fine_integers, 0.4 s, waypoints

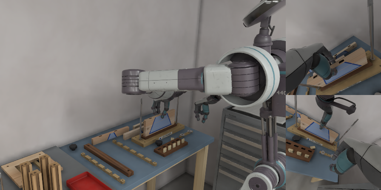R 430 -207 154, 0 1 -100, 98 -19 -1, 7, tips 21 39 153, 23 78 155, 8 55 92. L 662 -93 142, 6 0 -100, -100 2 -6, 13, tips 21 -41 152, 30 -74 154, 6 -75 154. Base. Camera -467 1262 894, 65 -68 -33, -72 -70 3
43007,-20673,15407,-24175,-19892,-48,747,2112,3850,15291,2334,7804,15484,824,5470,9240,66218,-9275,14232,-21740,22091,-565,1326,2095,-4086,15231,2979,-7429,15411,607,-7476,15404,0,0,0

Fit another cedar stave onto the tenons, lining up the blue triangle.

43246,-19833,15248,-24177,-19892,-59,732,2069,3861,15339,2330,7770,15476,818,5468,9158,66133,-9214,15776,-21697,22146,-527,1613,2094,-3989,15230,2975,-7610,15431,607,-7676,15430,-2,-1,0
